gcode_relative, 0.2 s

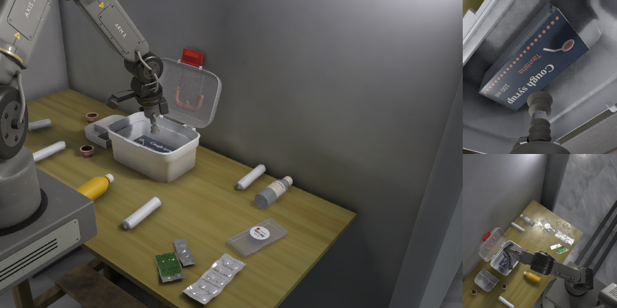R 549 105 835, 18 2 -98, 49 86 11, 40. Base. Camera -257 -699 1443, 71 49 -51, 59 -80 6

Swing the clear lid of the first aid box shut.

G91 G1 X8.6 Y4.9 Z26.7 A1.1 B-7.5 C-1.4 S40.0
